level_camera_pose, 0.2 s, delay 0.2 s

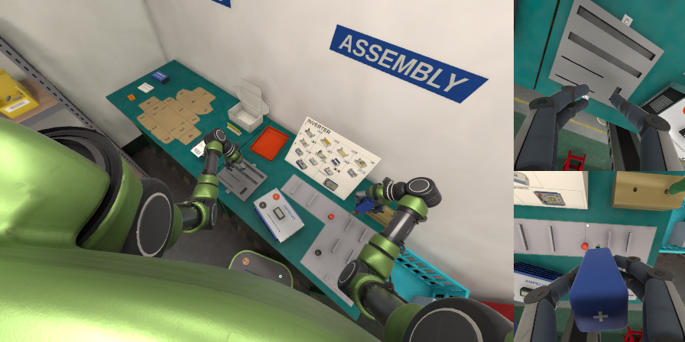R 460 772 264, 0 100 0, 85 -1 -53, 36, tips 0 -27 144, 12 26 146, -12 26 146. L -112 866 494, 1 100 -1, 95 -1 -31, 30, tips 0 24 146, 12 -23 146, -12 -23 146. Base. Camera 1015, 0 87 49, 100 0 0
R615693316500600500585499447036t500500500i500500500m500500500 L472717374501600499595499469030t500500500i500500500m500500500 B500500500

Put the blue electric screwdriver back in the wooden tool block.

R642693325500600500579499439021t500527490i500478493m500477492 L472717374501600500595499469030t500500499
